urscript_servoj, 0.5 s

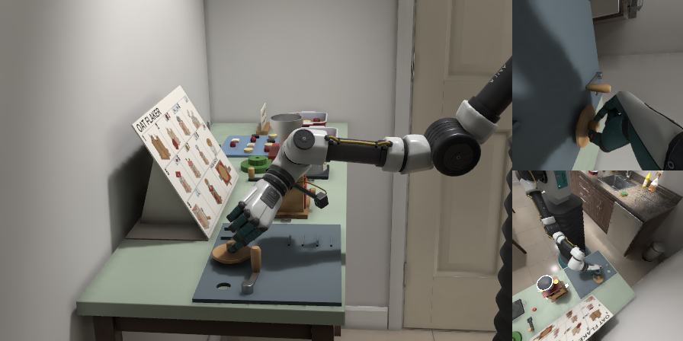R joints 29 11 70 49 -57 -108, 643 -238 43, 70 -12 -71, 18 98 0, 7, tips 15 30 124, 15 61 125, 7 44 69, -10 40 61, -21 40 55. Torso joints 444. Base. Camera 728 986 609, -10 -94 -32, -99 12 -4
servoj([0.4986, 0.1875, 1.2201, 0.8525, -1.0023, -1.8909])
rq_move(236)
set_thumb([0.015, 0.030, 0.124])
set_index([0.015, 0.061, 0.125])
set_middle([0.007, 0.044, 0.069])
set_ring([-0.010, 0.040, 0.061])
set_little([-0.021, 0.040, 0.055])
set_torso([0.444])
set_base([0.000, 0.000, 0.0000])

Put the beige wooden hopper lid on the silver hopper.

servoj([0.4820, 0.1986, 1.3444, 0.8168, -1.0746, -1.7984])
rq_move(255)
set_thumb([0.016, 0.045, 0.120])
set_index([0.017, 0.047, 0.120])
set_middle([0.007, 0.044, 0.064])
set_ring([-0.010, 0.041, 0.057])
set_little([-0.021, 0.040, 0.053])
set_base([0.000, 0.000, -0.0001])
